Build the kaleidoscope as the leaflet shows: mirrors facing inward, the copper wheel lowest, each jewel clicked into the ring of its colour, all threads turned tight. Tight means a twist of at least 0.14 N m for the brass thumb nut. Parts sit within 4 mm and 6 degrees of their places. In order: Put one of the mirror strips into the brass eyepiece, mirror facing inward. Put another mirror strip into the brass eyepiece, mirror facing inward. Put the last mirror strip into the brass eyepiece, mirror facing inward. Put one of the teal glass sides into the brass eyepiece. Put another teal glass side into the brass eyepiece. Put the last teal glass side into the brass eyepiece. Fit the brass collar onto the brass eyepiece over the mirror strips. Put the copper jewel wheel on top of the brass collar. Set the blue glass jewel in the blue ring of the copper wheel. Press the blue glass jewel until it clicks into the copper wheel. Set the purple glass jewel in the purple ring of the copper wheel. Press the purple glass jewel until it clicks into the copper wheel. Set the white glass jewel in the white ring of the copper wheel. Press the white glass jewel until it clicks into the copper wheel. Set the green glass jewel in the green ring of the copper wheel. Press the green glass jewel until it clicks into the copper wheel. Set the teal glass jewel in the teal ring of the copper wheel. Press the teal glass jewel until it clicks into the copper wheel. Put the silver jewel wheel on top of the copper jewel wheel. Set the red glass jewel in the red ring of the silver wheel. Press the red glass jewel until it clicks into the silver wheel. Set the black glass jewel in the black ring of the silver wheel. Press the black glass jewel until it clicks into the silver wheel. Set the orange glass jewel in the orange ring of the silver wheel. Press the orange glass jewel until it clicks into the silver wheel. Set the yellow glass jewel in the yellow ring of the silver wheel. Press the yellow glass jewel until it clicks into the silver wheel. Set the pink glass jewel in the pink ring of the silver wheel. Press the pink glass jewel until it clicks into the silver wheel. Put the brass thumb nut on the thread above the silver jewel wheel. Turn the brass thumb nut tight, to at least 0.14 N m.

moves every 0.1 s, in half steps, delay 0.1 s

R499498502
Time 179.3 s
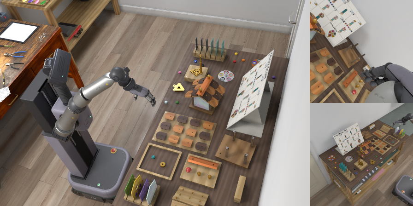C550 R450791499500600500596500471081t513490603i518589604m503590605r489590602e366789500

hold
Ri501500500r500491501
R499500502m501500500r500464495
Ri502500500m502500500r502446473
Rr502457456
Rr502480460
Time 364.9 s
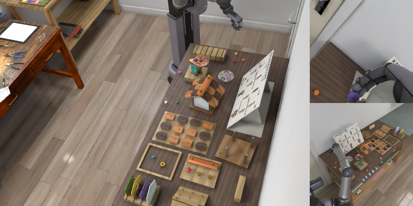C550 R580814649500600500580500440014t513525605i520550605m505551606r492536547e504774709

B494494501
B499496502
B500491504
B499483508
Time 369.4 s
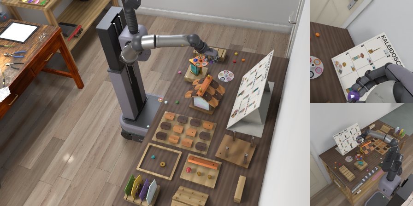C550 R540818585500600500599500513014t513524605i520550605m505551605r492536547e445779587

R524532570500410500500
R513532569500410500500
R505532568500410500500
R493532567500408500500
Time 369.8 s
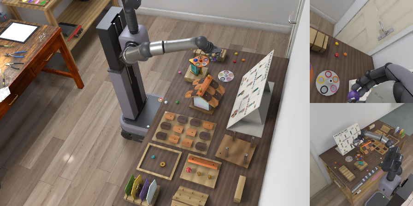C550 R544824597499600499579501561014t513524605i520550605m505551605r492536547e456789585

R483532564501408498500
R471532561503410499500
R460532557502412501500
R455534552500418500500
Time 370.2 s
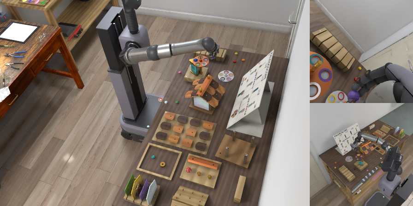C550 R542830607500600500537500593014t513524605i520550605m505551605r492536547e463796587

R457538549500426500500
R465542539500440500500
R474542530499452502500
R484530517500470500500
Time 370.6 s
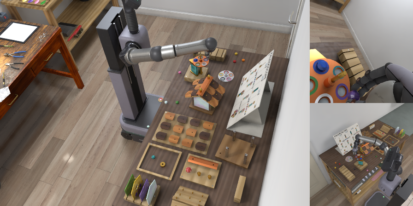C550 R535836615500600500495500600014t513524605i520550605m505551605r492536547e466799588

R492516509
R496504505500496500500
hold
hold
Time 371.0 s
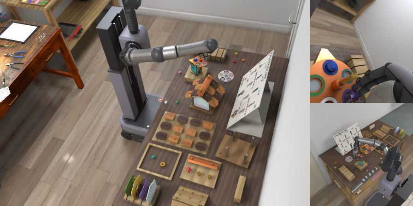C550 R533840616500600500485500599014t513524605i520550605m505551605r492536547e467800589

R499498502
R499500502
R499504502
R499508502
R499508502
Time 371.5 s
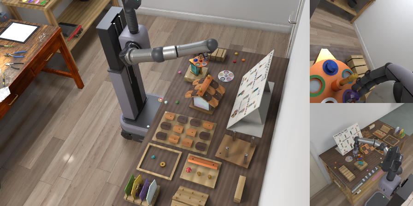C550 R533840616500600500486500599014t513524605i520550605m505551605r492536547e467800588

R499506502
hold
hold
hold
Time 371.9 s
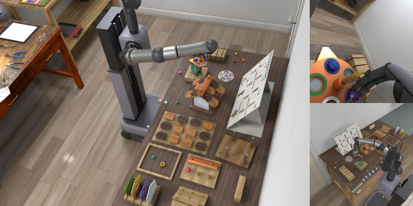C550 R534841616500600500486500599014t513524605i520550605m505551605r492536547e467800588

hold
R498500504t500507498i500498500m500496499
Rt500502500i500499500m500499500
Rt500499500i500501500m500501500
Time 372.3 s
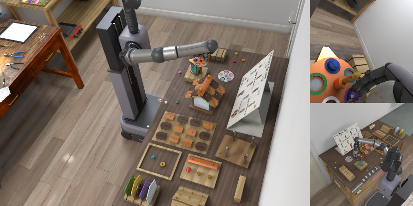C550 R534841616500600500486500599014t513524605i520551605m505551605r492536547e467800588

R499496502t500498500i500502500m500502500
R499486502t500497500i500504500m500503500
R498478504t500496500i500505500m500504500
R496476514t500496500i500507500m500506500r500499504
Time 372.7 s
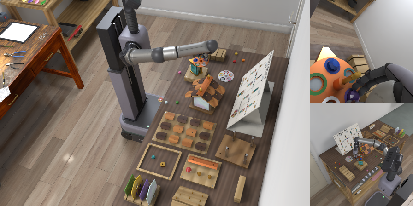C550 R534841616500600500486500599018t513522605i520553606m505553606r492536547e467800588

R496482524t500498500r500498505
R496490529r500498506
R497498527r500499504
R498500519r500500503
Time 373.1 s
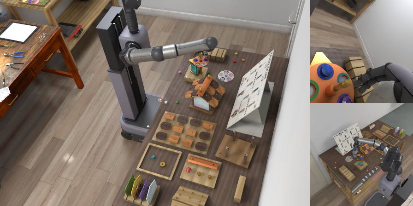C550 R533838620500600500486500599028t513519605i520559606m505559606r492534553e467798590

Rr500500502
hold
Rr500500501
hold
hold
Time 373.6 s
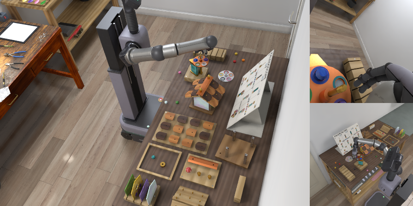C550 R533838621500600500486500599028t513519605i520559606m505559606r492534555e467798590

R499502502
R499506502
R501512503
R501514503
R503516503
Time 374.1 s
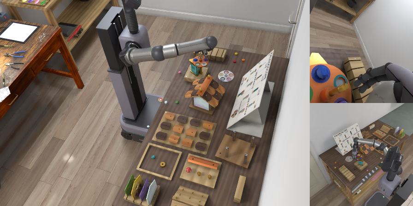C550 R533839621500600500486500599028t513519605i520559606m505559606r492534555e467798590

R503522503
R505526502
R505528502
R505528502t499501500
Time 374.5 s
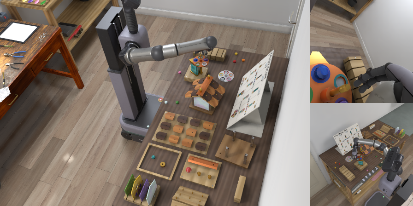C550 R533840621501600499486501599029t513518605i520559606m505559606r492534555e467799590

hold
R504528500t499502500
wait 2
R504494500t499502500
R501458498t499502500
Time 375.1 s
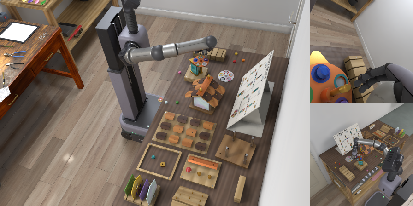C550 R533840621501600498486502599029t513518604i520559606m505559606r492534555e467799591

R485418485e486480498
R459392469
R426416444t500499501
R403460422
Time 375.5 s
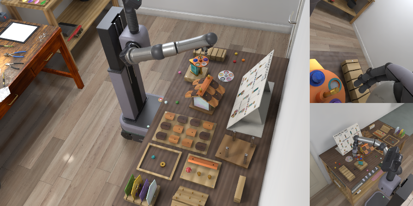C550 R532830619500600499486501599027t512520604i520559606m505559606r492534555e465796590

R392508409t501499500
R388538407
R391558411
R394570414
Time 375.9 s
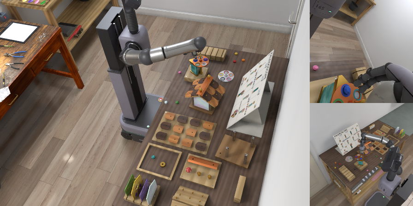C550 R512828603500600500486500599028t513519604i520559606m505559606r492534555e443794572

R397576416
R398578418e398560438
R398580418
R398580418
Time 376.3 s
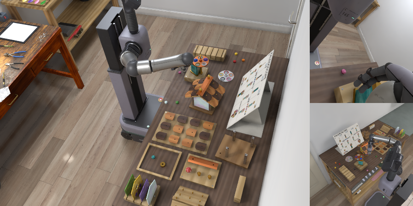C550 R495841588501600500486500599028t513519604i520559606m505559606r492534555e425803561

R401582417
R404580421
R411578428
R424574438
